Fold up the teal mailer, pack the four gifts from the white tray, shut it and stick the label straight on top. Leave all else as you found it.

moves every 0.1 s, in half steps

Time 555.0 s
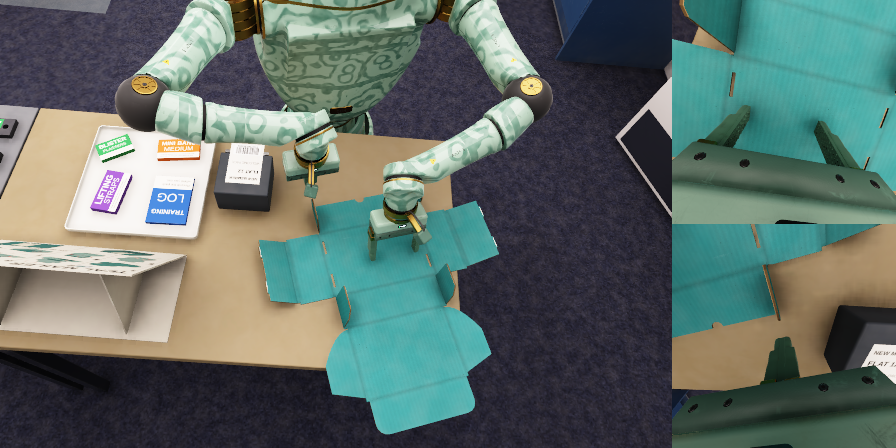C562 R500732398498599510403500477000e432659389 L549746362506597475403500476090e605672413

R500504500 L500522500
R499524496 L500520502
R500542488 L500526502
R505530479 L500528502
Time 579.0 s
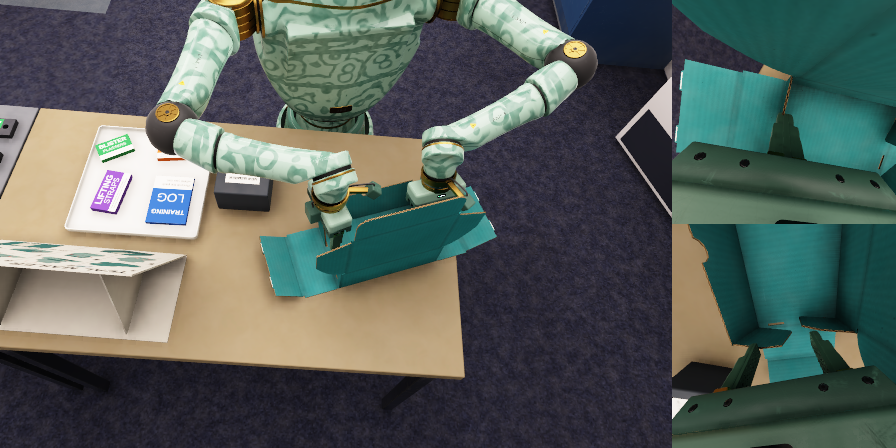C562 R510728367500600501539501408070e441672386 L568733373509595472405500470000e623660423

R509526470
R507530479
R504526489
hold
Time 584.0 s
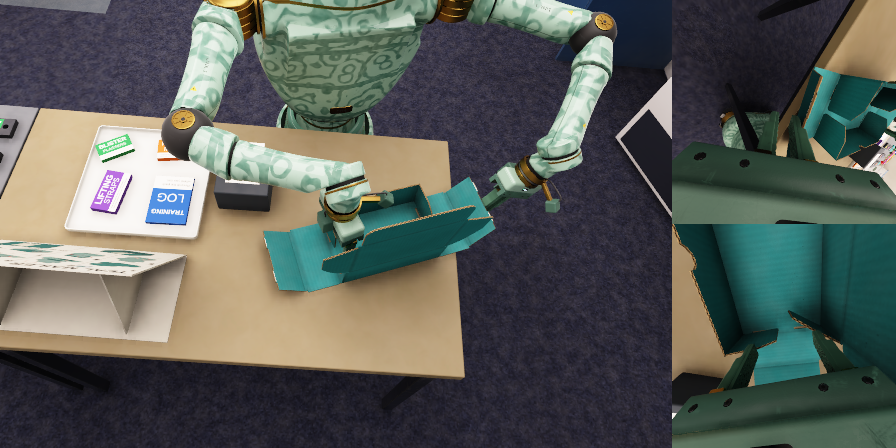C562 R517731363501600500540500408077e447673385 L600738388448584483420446474016e652673463

L457470483485500543540
L457470485489500532540
L472482488495498517514
L489494494497498507500
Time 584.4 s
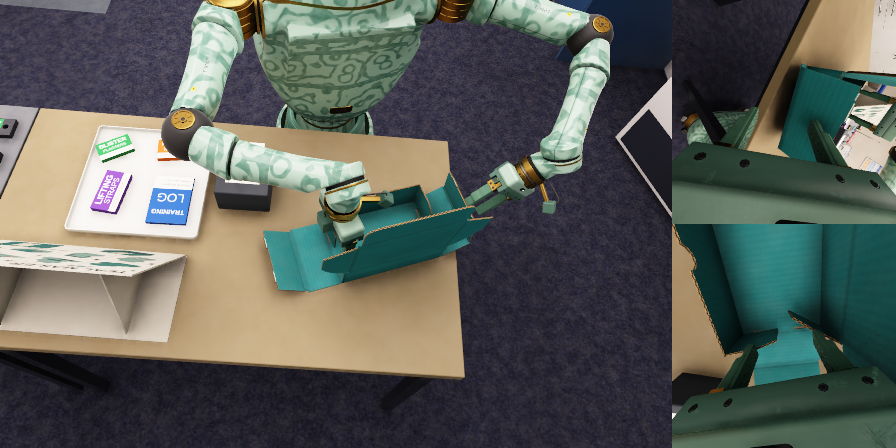C562 R517731363501600500539500408077e447673385 L593733386433571478433430478069e652676465

hold
hold
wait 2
R490518502500504502500
R482518501500510502504
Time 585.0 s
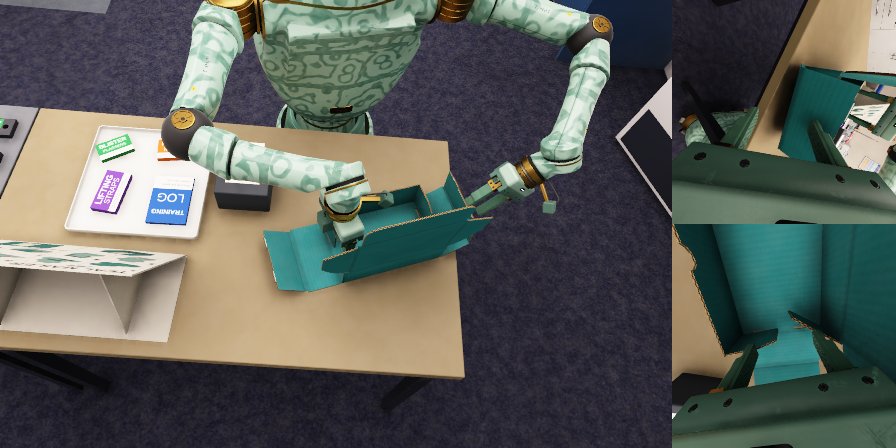C562 R516731363501600500539500408077e447673385 L593733386433570477433429478069e652677465

R476518500500512502500
R472522501500512502500
R471524499500512502500
R476524500502510502500
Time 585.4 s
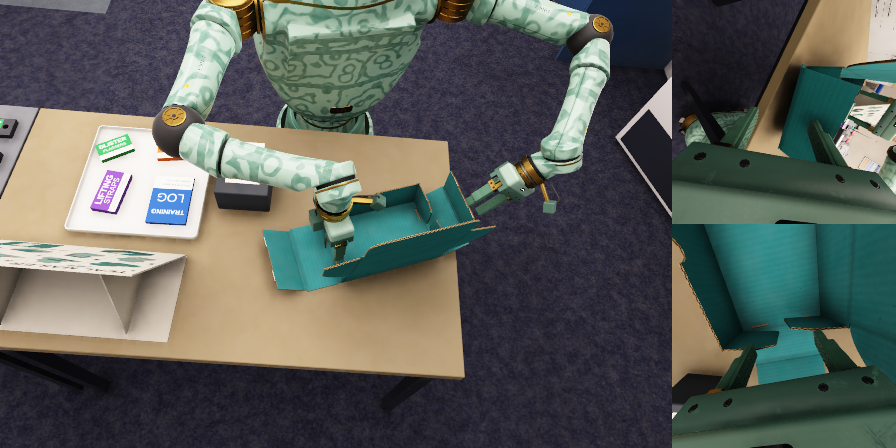C562 R512731363500600500531500405081e443673386 L593733386433570477433429478069e652677465

R486516502500506500500
hold
hold
hold
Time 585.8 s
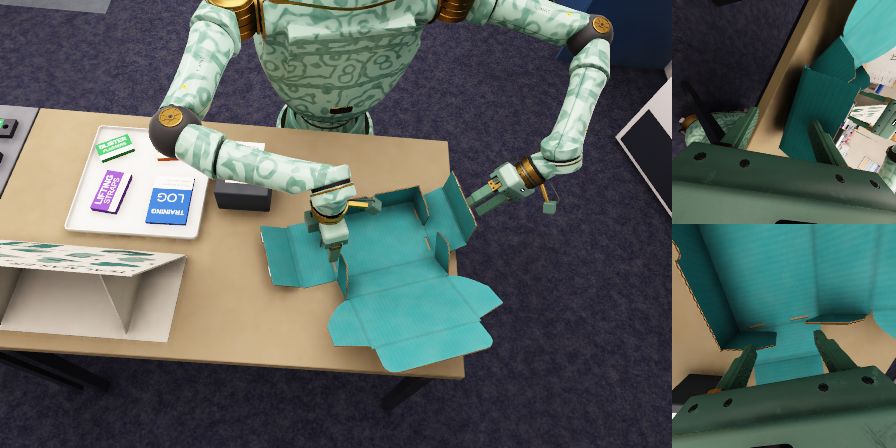C562 R511731363501600501528501404080e442673386 L593733385433570477433429478069e652677465

L528494508502506498500
L557486515501512496500
L567474513504508487500
R499510504498502500500 L554462507506504477500
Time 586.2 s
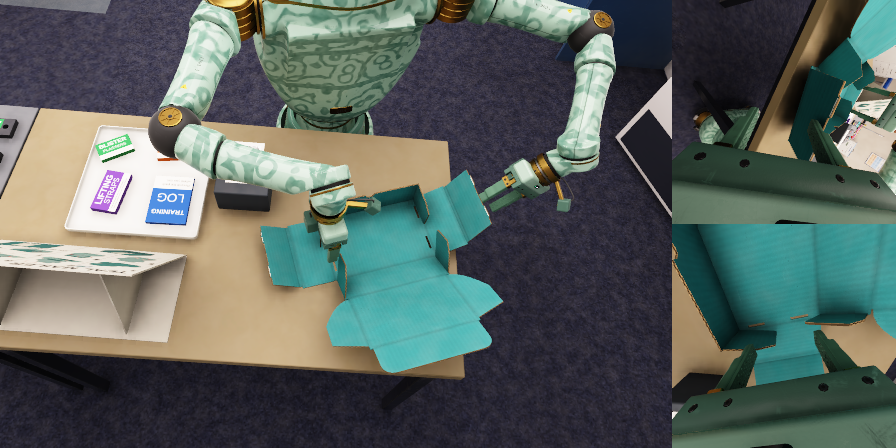C562 R510731363500600501528501404081e442673386 L602730388435573482429432480069e653675467

R498494512498508500500 L510446486509500466500e496458474
R498474523496512499500 L460434466512500460460
R501454530495518497500 L435432452513500455460
R510442537495526497500 L430442444509500454460
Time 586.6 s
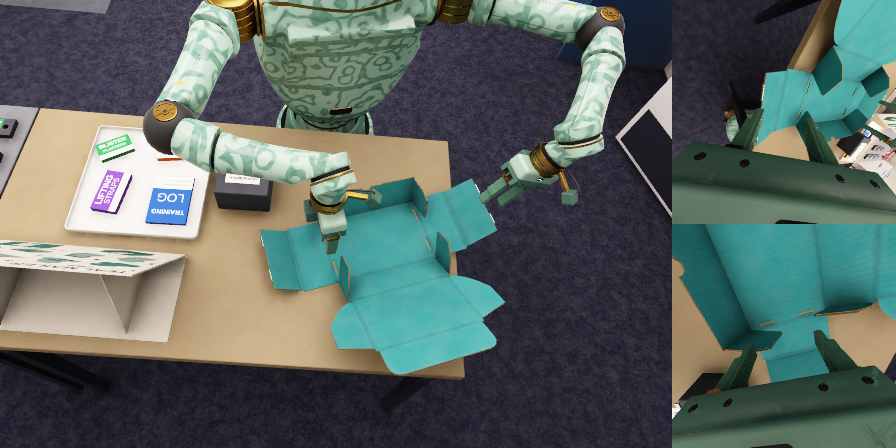C562 R510728366500600500522500402081e440669386 L599719383454588487415452477055e649665455

R527456540491548495500 L431468434500498451481
R541478538489570492500 L431494422494496448470
R543492529488582490500 L431510414490496449500
R542498522490582487509 L438518415489496455500
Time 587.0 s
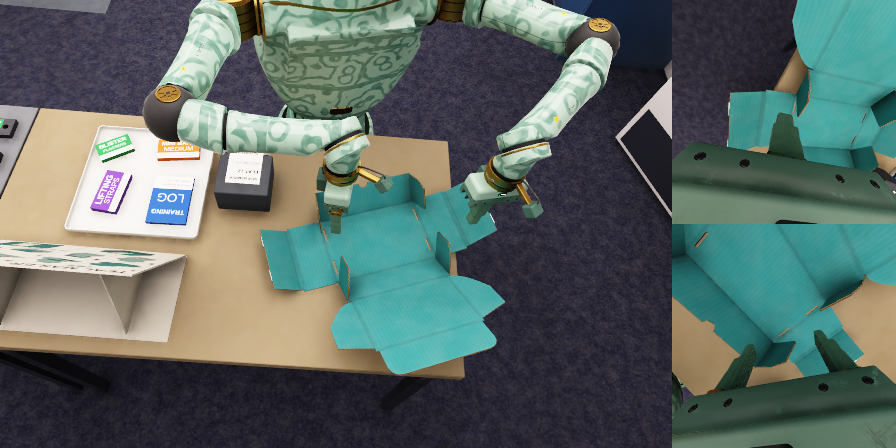C562 R518720374503599490474492404081e444660386 L583715366493599486404489475000e631654431

R542508509492582485500 L455530420487496472500
R542516495493582483500 L474540427486498488500
R544524483495582481500 L488534451
R541530475494580479500 L496518476
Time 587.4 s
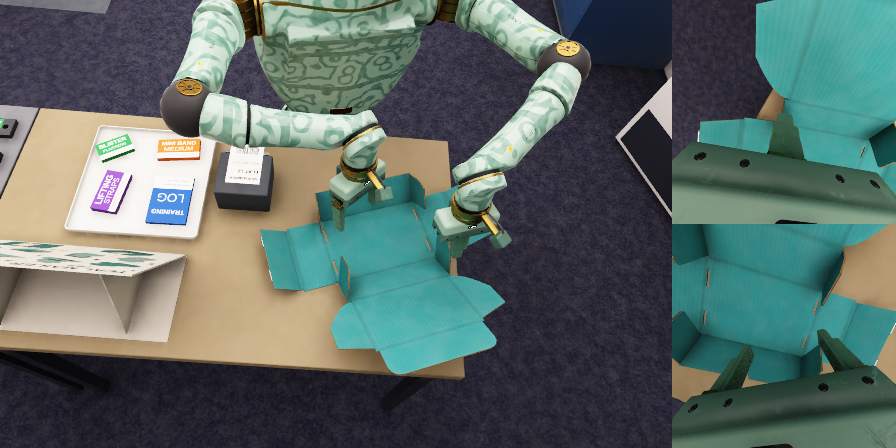C562 R525722374505598482428491432090e452656385 L576721352506598480404501473000e617657419

R535540476495572481500 L499506492
R527550479495560485500
R516564487496534490500
R506572497
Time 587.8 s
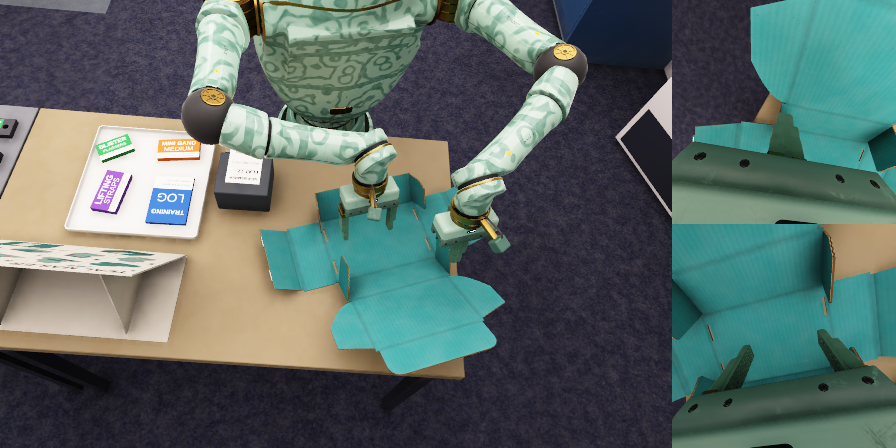C562 R532732369506597475403499474090e459661384 L576722350506598479404500473000e616658419

R500554502
R498528500
R498510500500500500500
L500500502
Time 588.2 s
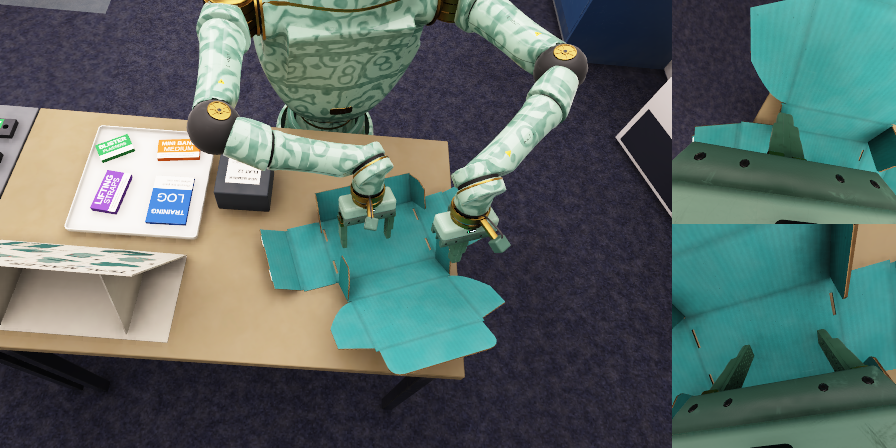C562 R532742368506597475403500476090e460666384 L576722350506597479404500473000e616658419

hold
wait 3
L500498502
L501498504
hold
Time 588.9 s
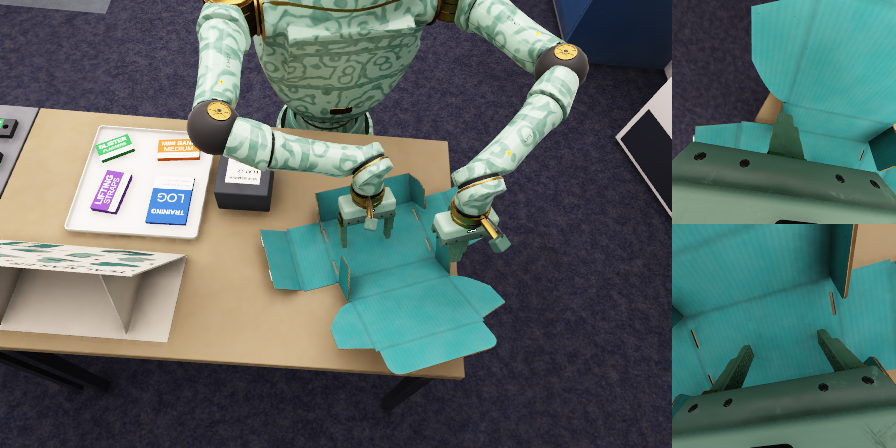C562 R532742368506597475403500476090e460666384 L576722350506598479404500473000e616658419

hold
hold
R497514496500496500500
R493530493500494500500
R493530495
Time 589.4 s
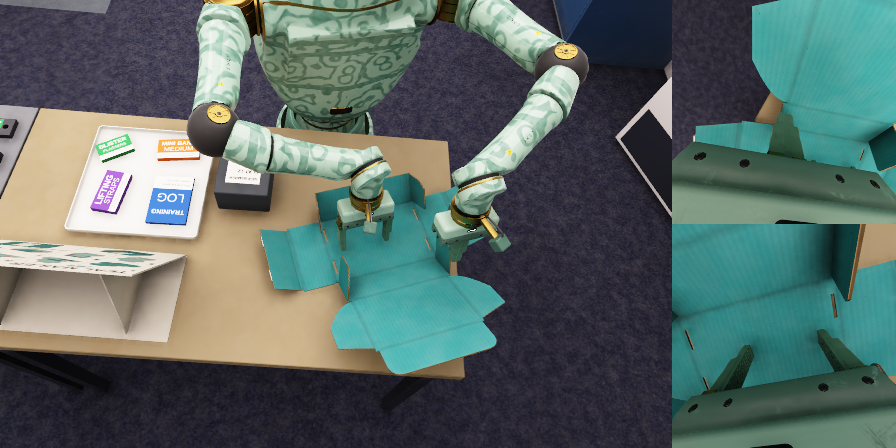C562 R532745367507597475404500473090e459668384 L576722350506598479404500473000e616658419

R498522500 L500502500
R502518502 L503520495500498500500
R500524502 L507540491502496500500
R500524502 L504538497
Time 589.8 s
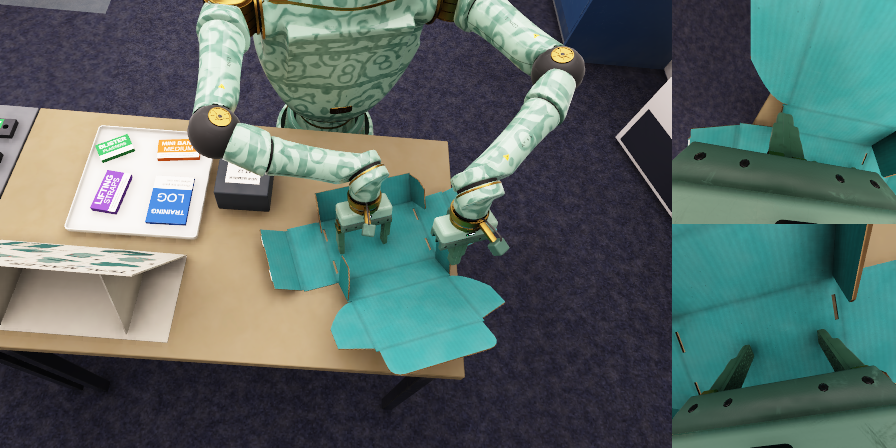C562 R531747367507596474404499473090e460670384 L576726350506598479404500472000e615660418

L500522510e505500503
L494506523498500500500
L491496530496500501500
L489496534
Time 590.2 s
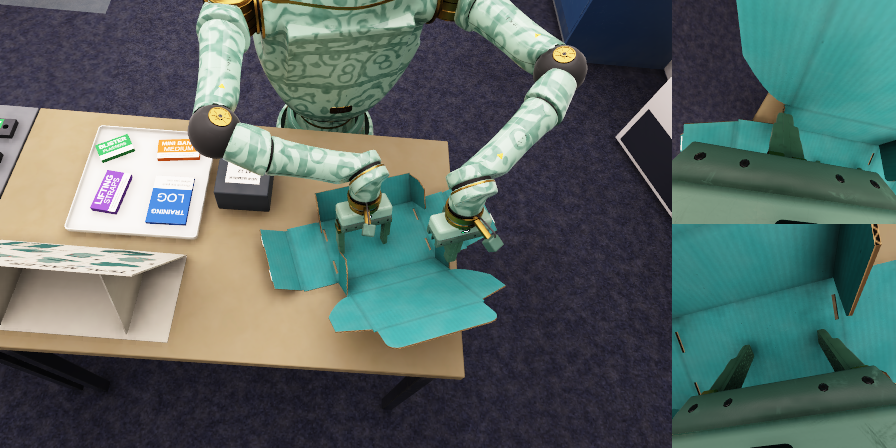C562 R531747367506596474404499473090e460670384 L575728354506597478404500472000e618659420

L491496534498500498500
L489498534498500498500
L489502534498500498500
L489506534498500498500
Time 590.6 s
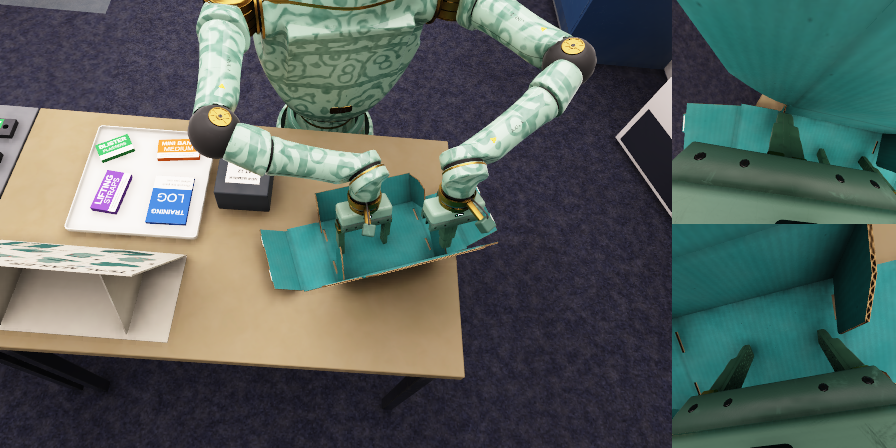C562 R531747367506596474404499473090e460670384 L573728361507597475404500472000e621657422

L489510534498500500500
L491512530498500500500
L490514526
L491516518
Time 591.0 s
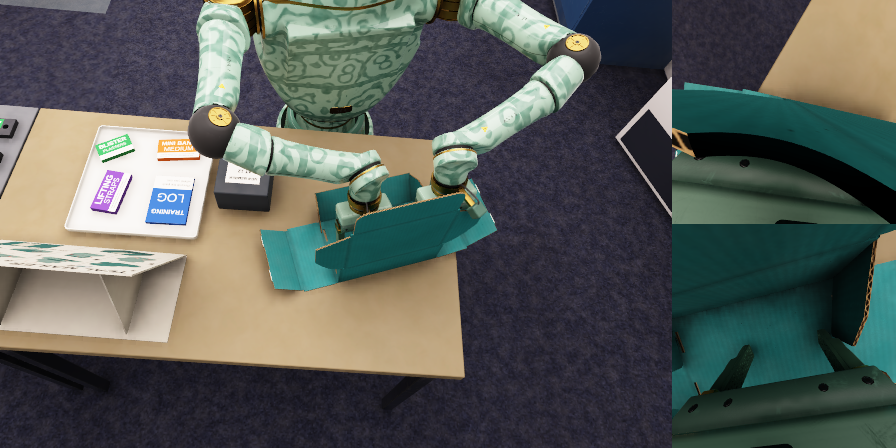C562 R531747367506596474404499473090e460670384 L571730368508596473404500471000e623656424

L493520509
L497522505
L498518502
hold
hold
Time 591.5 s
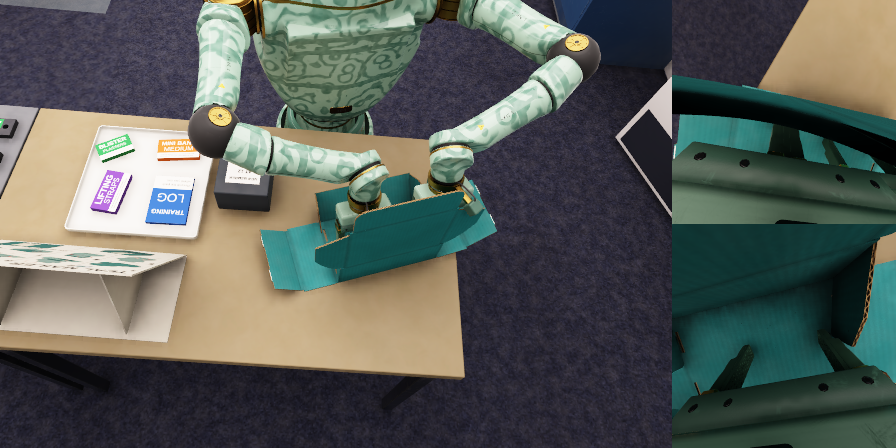C562 R531747367507596474404499473090e460670384 L570730369508596472404500471000e623657424

R500484502502500500480 L498522502
R500446502 L498526502
R500414498 L500526502
R494412503502494500500
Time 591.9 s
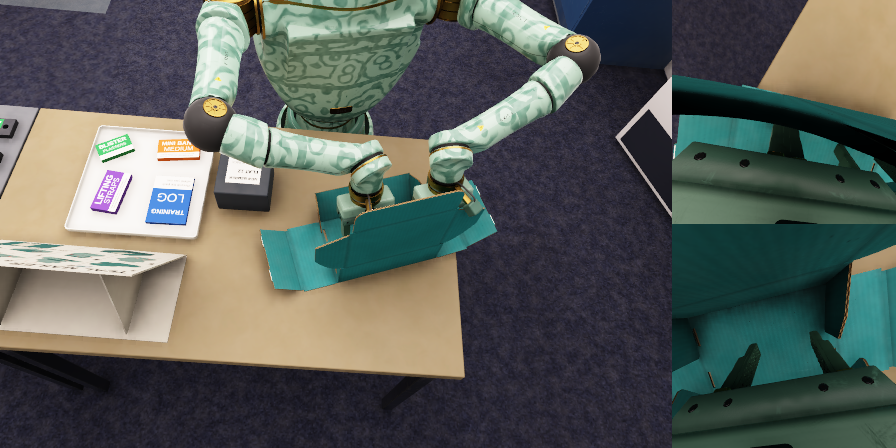C562 R531737368507596474404499473070e458663384 L570731369508596472404500471000e623657424

R484430511503466508500
R473448519505436515500
R465460524503420520500
R460466527503416520500
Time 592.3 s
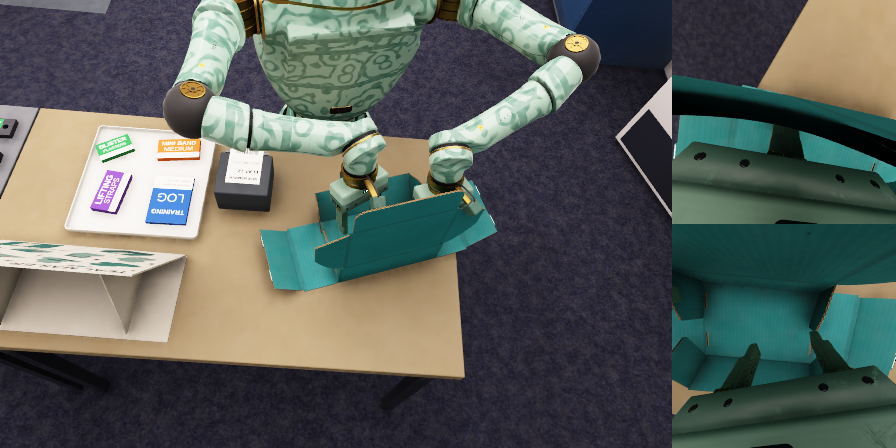C562 R526725372507598480422493438070e451657385 L570731369508596473404500471000e623657424

R457472525506414521500e460502504
R457476521506414521500e464510504
R458486517507414517500e466512505
R458494515510416515500e464518506
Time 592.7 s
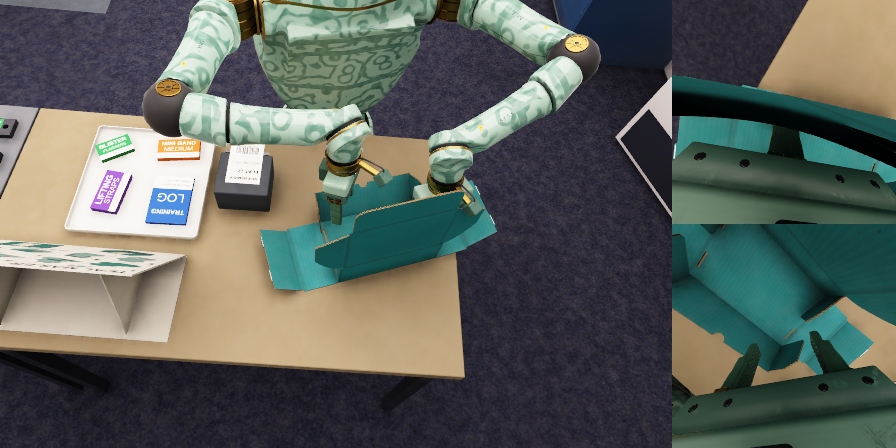C562 R517719377505599488474489404070e442659386 L570731369508596473404500471000e623657424

R457500511512414512500
R459508509512418512500
R468518503510436509500
R478528502507456507500
